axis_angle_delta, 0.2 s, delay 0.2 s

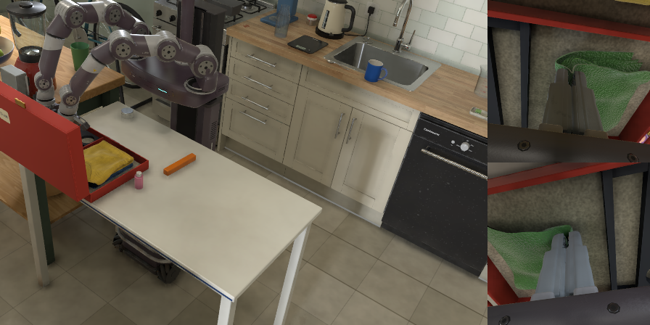R 494 -215 852, 9 14 -99, -100 2 -9, 4. L 495 -129 852, 10 -15 -98, 99 1 10, 5. Base. Camera 1520 1330 2048, -70 -42 -58, -59 80 12

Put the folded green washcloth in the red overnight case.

right position: -0.7 0.0 -0.9; rotation: -0.09 0.97 0.23 1.7; gripper: 0.0
left position: -0.7 0.0 -0.9; rotation: 0.24 0.97 -0.03 1.4; gripper: 0.0
base: 0.0 0.0 0.0
